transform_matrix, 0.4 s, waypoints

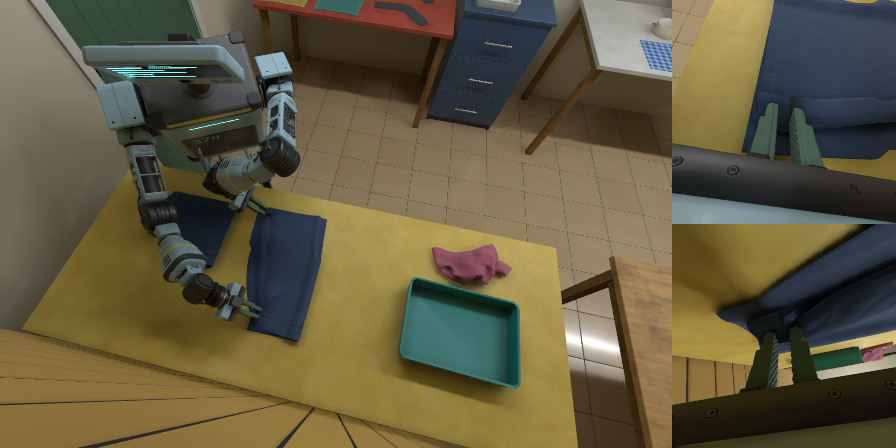R 737 -41 43, 40 61 -69, -84 55 0, 14. L 356 70 43, 40 61 -68, 84 -54 0, 14. Base. Camera 1043 105 1126, -44 18 -88, 33 94 3
right matrix: -0.378 -0.837 0.396 0.737 -0.574 0.548 0.609 -0.041 -0.726 0.002 -0.687 0.043; gripper: 0.014
left matrix: 0.372 0.840 0.395 0.356 0.573 -0.543 0.614 0.070 0.731 -0.002 -0.683 0.043; gripper: 0.014
base: 0.000 0.000 0.000

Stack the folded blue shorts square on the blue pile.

right matrix: -0.382 -0.832 0.401 0.707 -0.571 0.554 0.605 -0.088 -0.726 0.002 -0.688 0.051
left matrix: 0.434 0.835 0.338 0.326 0.654 -0.550 0.520 0.028 0.620 -0.004 -0.785 0.052
